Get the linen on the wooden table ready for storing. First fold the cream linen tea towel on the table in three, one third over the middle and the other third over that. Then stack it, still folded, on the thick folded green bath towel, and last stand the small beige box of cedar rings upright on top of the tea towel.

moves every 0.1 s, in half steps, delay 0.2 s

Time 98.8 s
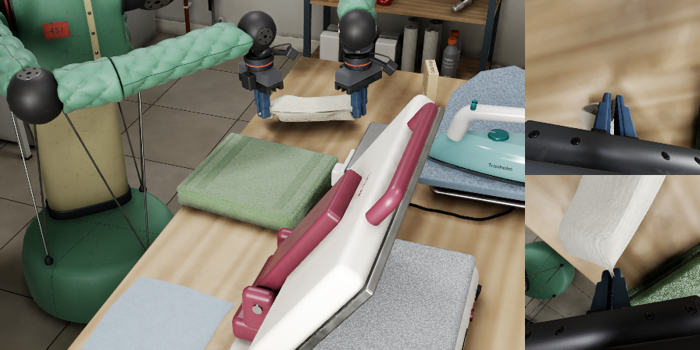C534 R495723651505600500562497422003e376679601 L552722649507600500425505434007e544638773

hold
hold
L500494500
hold
hold
hold
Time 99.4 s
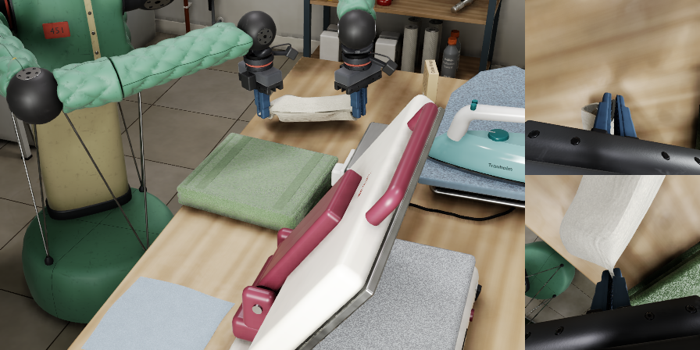C534 R495723650505600500562497422003e376678601 L552722649507600500425505434007e544638773

hold
hold
hold
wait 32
R490486496500504500500 L493486490500504497500e501500479
R484476493499508499500 L486476478500508497500
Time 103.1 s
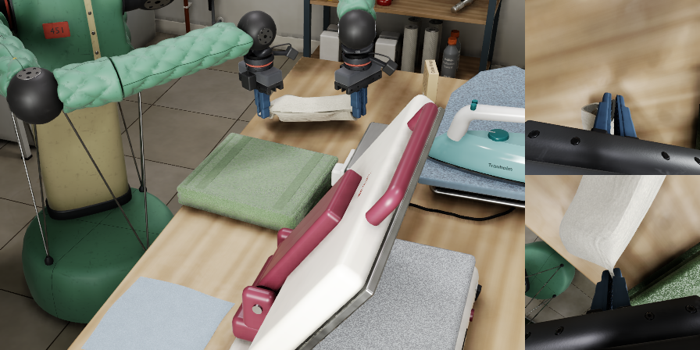C534 R495723651505600500562497422003e376679601 L552722649507600500425505434007e544638773

R479466487500512497500 L478466465499512496500
R474458483500514497500 L473458456499514493500
R471452478500518497500 L467450445498518490500
R469448475499520496500 L463444435498520490500
R467450471499522496500 L457444427498522490500
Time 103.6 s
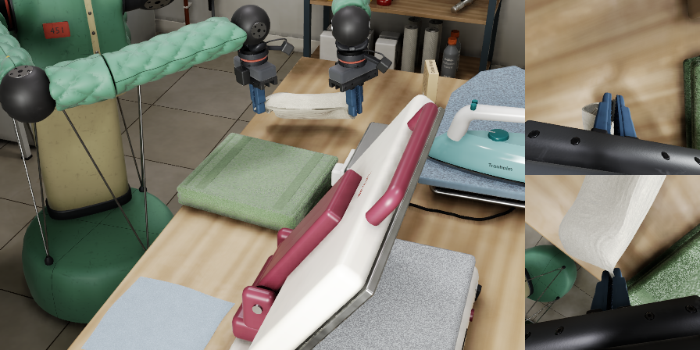C534 R492717648507600499556496418003e372676599 L548717642510600499420507440006e543634767

R466454469499522496500 L455452425498522490500
R464460465500520497500 L455458423499520493500
R461462457500518497500 L454466421499518496500e479482413
R460474449500518497500 L453478420499518499500
R460488447499518499500 L454492418499516499500
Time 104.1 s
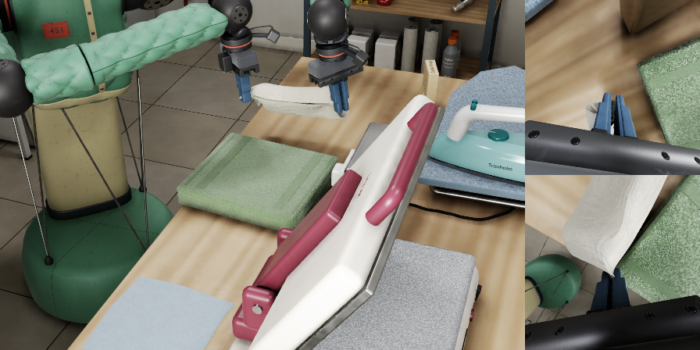C534 R484706640510599497540493409003e363670594 L538705624516599495412513455006e538622750

R461502442500516500500 L454502416499516499500
R463512438500512500500 L454512416497514497500
R463528435500508500500 L458526420
R464540437 L464540425
R468546438 L470546434
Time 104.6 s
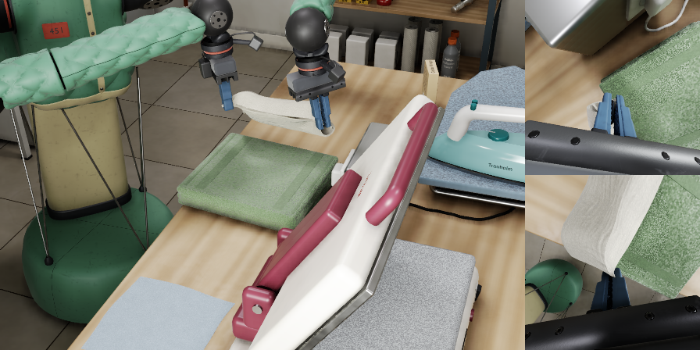C534 R475704625511599495527492404003e350670589 L527704602517598492406513468006e531618729

R470546439 L473546439
R473542448 L474542447499502499500
R477536455 L478534454
R480530461 L481528459
R483524466 L487524468
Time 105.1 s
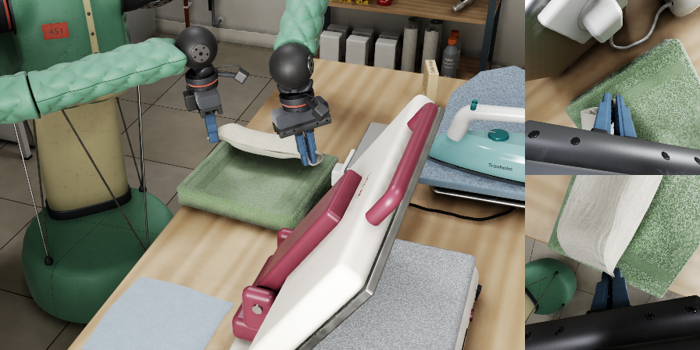C534 R467716609511599495526492404003e339677585 L519716585517598492406514469006e525622710

R486520475 L488518475
R489514483 L491512483
R491508492 L496504490
Le498524479
R499498501
